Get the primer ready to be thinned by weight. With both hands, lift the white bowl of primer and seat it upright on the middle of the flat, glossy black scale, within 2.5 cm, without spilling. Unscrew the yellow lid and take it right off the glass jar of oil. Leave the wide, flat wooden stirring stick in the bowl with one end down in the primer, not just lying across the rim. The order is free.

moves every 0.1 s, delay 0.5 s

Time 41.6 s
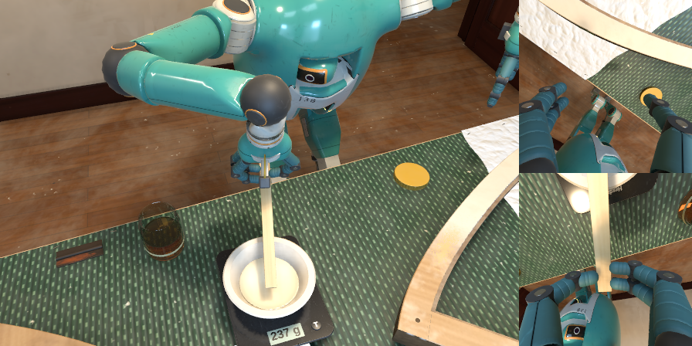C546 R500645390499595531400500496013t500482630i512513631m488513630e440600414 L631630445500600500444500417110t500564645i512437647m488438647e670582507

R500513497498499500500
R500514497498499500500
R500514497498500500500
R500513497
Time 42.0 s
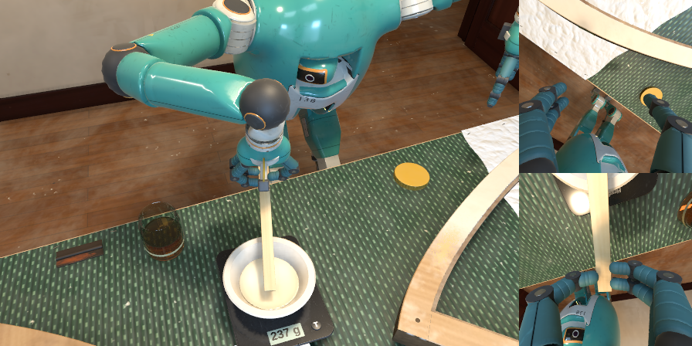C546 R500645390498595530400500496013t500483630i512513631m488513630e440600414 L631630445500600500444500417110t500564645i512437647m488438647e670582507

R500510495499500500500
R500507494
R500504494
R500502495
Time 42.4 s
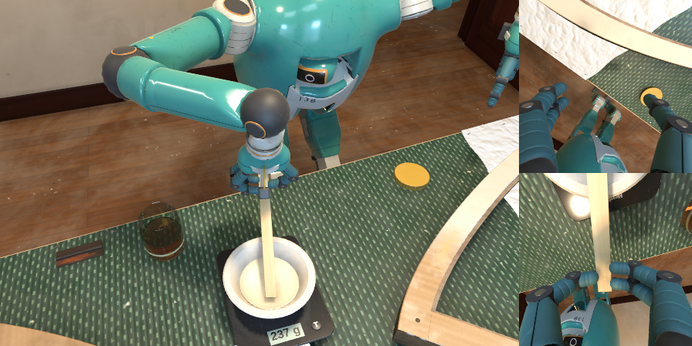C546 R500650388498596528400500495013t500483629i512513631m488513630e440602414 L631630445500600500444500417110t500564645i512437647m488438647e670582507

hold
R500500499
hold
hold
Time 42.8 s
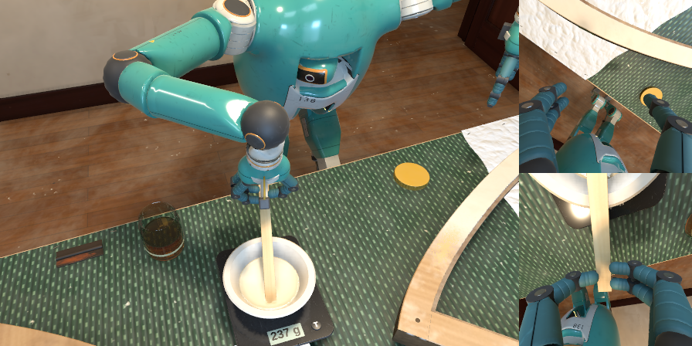C546 R500655386498596526400499495013t500483629i512513631m488513630e440604414 L631630445500600500444500417110t500564645i512437647m488438647e670582507

Rt500505498i500496498
Rt500502499i500498499m500499499
Rt500499500i500501500m500501500
Rt500498500i500502500m500502500
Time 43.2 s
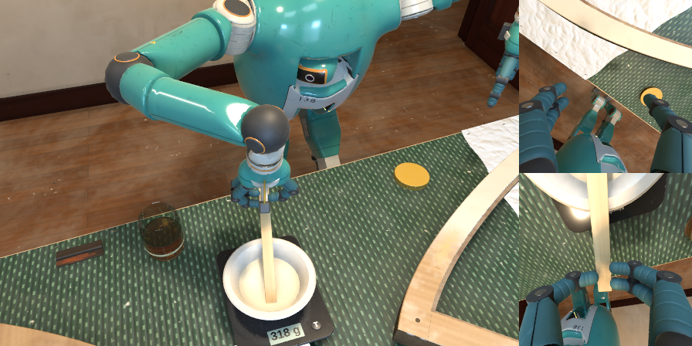C546 R500655385498596526400499495013t500483629i512513631m488513631e440604414 L631630445500600500444500417110t500564645i512437647m488438647e670582507

Rt500496500i500504500m500504500
Rt500492500i500510500m500509500
Rt500492500i500512500m500511500
Ri500509500
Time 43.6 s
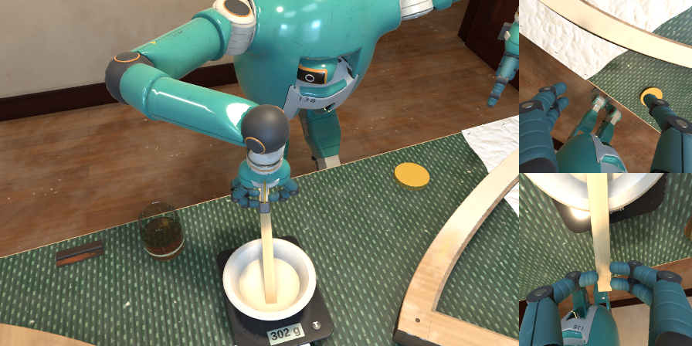C546 R500655385498596526400499495013t500483630i512513631m488513631e440604414 L631630445500600500444500417110t500564645i512437647m488438647e670582507

hold
hold
hold
hold
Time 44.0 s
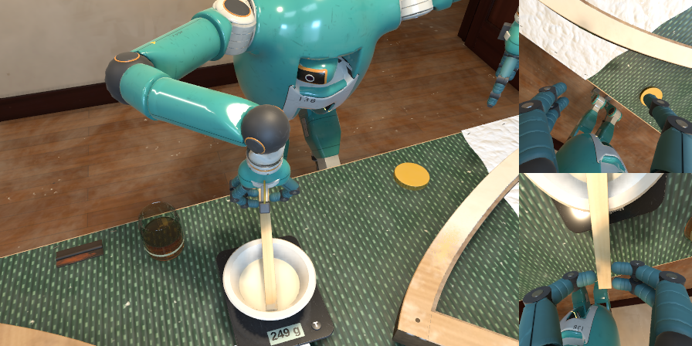C546 R500655385498596526400499495022t500478630i512517631m488517631e440604414 L631630445500600500444500417110t500564645i512437647m488438647e670582507

R500498500t500497500i500503500m500503500
R500487497t500493501i500507501m500507501
R500474497
R501465507t500496501
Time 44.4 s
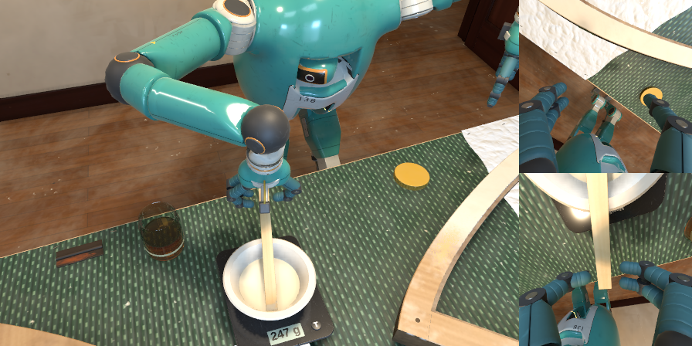C546 R500655385498596526400499495036t500473630i512526631m488526631e440604414 L631630445500600500444500417110t500564645i512437647m488438647e670582507

R500463520
R499469533
R499477542
R498482546e483486516
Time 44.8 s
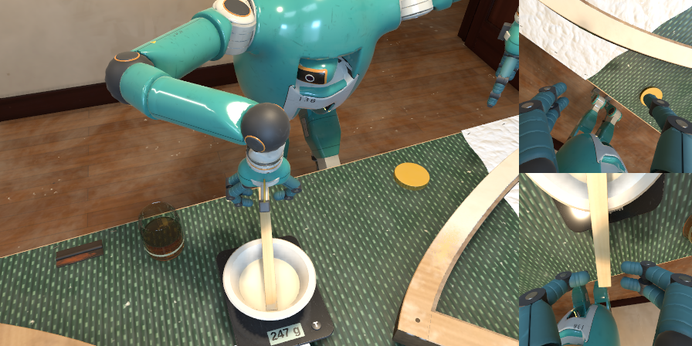C546 R500653385498596526400499495041t500470630i512529631m488528631e441603413 L631630445500600500444500417110t500564645i512437647m488438647e670582507

R499483545
R499486536
R499491524
R500496512
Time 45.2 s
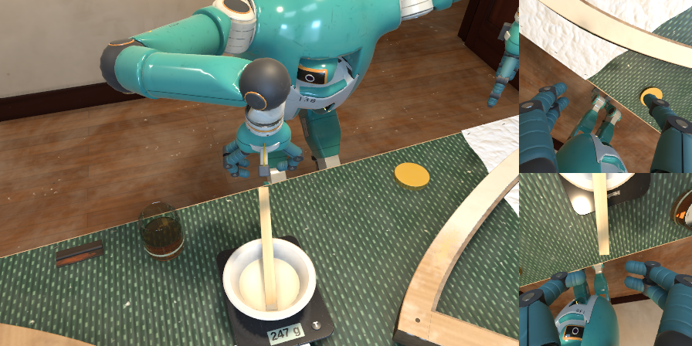C546 R500638392498597526400499495049t500466631i512533632m488532632e439598416 L631630445500600500444500417110t500564645i512437647m488438647e670582507

hold
hold
hold
hold
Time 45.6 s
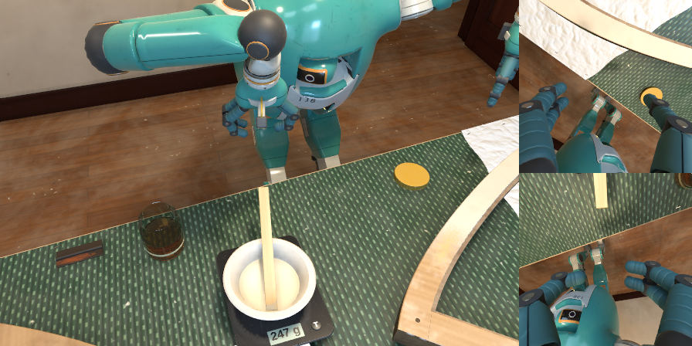C546 R499631411498597525400499495050t500466631i512533632m488532632e432593422 L631630445500600500444500417110t500564645i512437647m488438647e670582507

hold
hold
hold
hold
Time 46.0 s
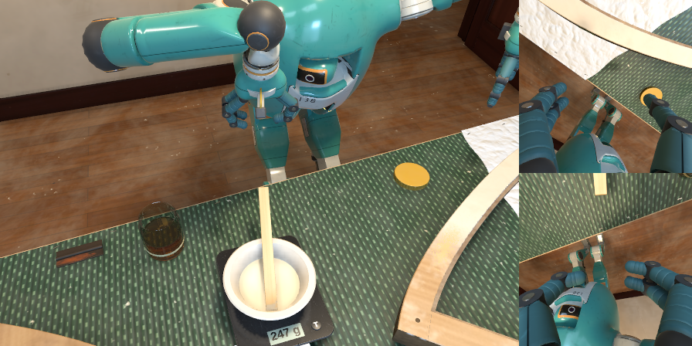C546 R499630414498596526400499495050t500466631i512533632m488532632e431592423 L631630445500600500444500417110t500564645i512437647m488438647e670582507

hold
hold
hold
hold
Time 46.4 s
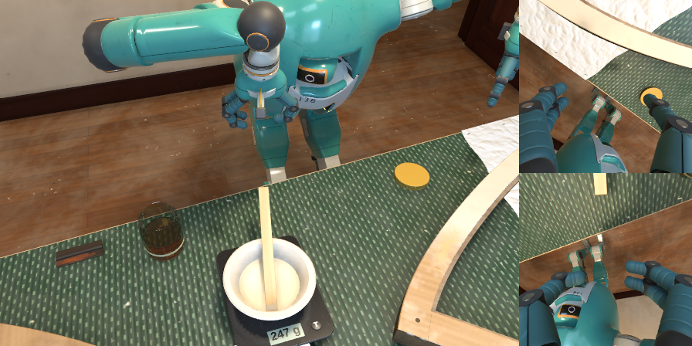C546 R499630414498596526400499495050t500466631i512533632m488532632e431592423 L631630445500600500444500417110t500564645i512437647m488438647e670582507

hold
hold
hold
hold
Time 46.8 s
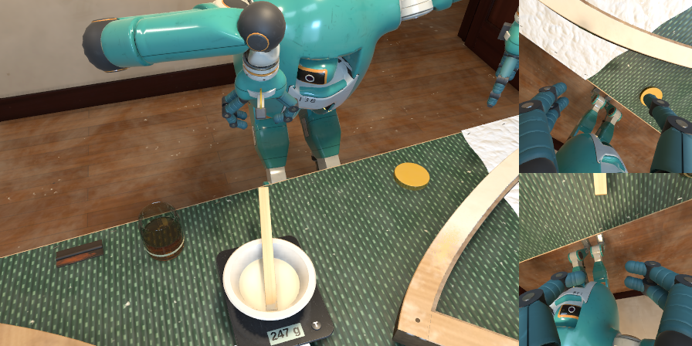C546 R499630414498596526400499495050t500466631i512533632m488532632e431592423 L631630445500600500444500417110t500564645i512437647m488438647e670582507

hold
hold
hold
